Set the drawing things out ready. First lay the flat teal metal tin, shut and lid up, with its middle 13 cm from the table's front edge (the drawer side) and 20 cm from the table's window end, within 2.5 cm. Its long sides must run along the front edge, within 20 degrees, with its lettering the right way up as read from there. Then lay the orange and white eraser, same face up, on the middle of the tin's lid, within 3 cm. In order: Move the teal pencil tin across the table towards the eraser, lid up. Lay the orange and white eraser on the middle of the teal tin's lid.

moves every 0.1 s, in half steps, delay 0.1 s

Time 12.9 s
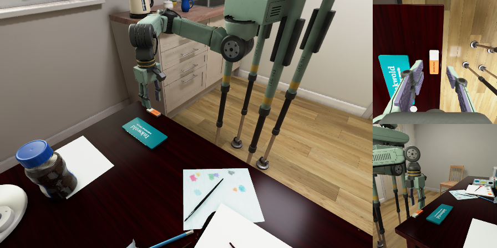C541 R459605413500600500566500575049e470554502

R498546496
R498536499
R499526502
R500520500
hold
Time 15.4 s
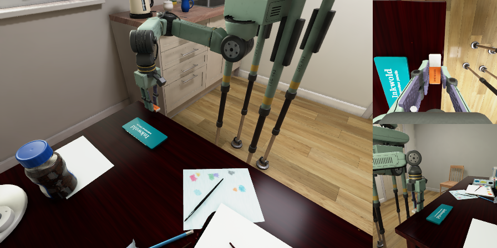C541 R459608411500600500566500575023e469555500

R488482434
R487486414
R485494402
R484504403497498500500
R488518426
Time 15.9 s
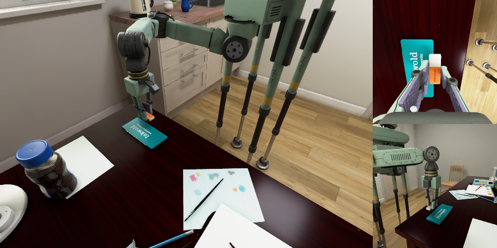C541 R455606389500600501566499575023e461552478

R492528448
R495528472
R496524489
R500520497
R501514498
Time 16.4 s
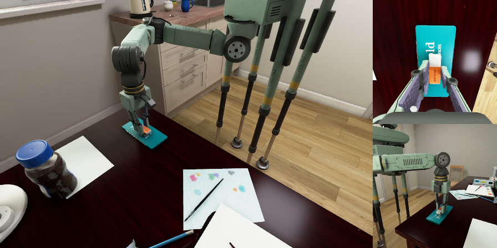C541 R454612381500600500566500575023e459555471

hold
hold
hold
R500502500500500500510
hold
hold
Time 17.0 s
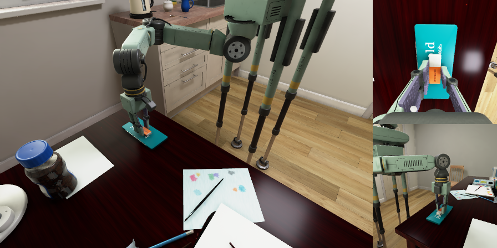C541 R454613381500600500566500575024e459556471

hold
hold
hold
R500492500
R500478500
R502460501
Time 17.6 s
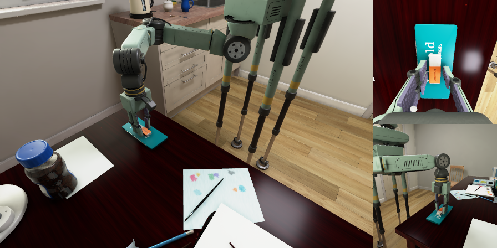C541 R454611381500600500566500575033e459555471

R503444503
R509430508500500500540
R515424513500500500540
R520430517500500500540
R518448516501502498540
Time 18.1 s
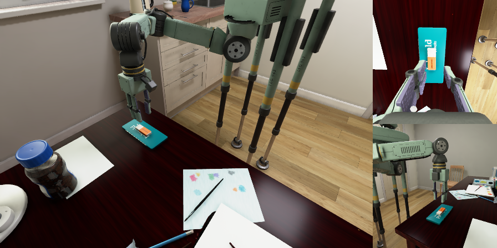C541 R457594383499600499566501575045e461546473

R514466512501500498535
hold
R502498501
hold
hold
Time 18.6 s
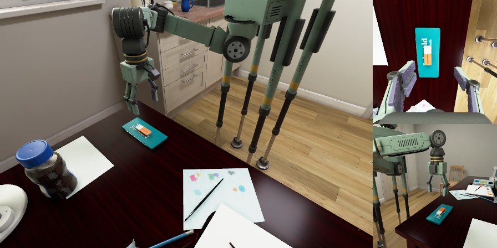C541 R459589385500600500566500575080e462544474

hold
hold
hold
hold
hold
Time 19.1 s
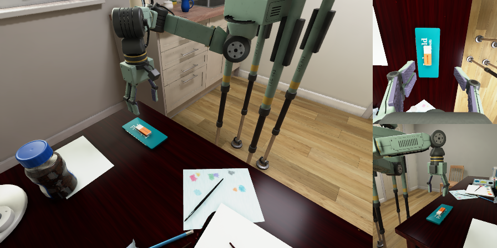C541 R459589385500600500566500575080e462544474

hold
hold
hold
hold
hold
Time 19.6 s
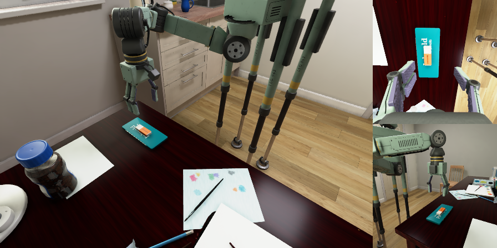C541 R459589385500600500566500575080e462544474

done
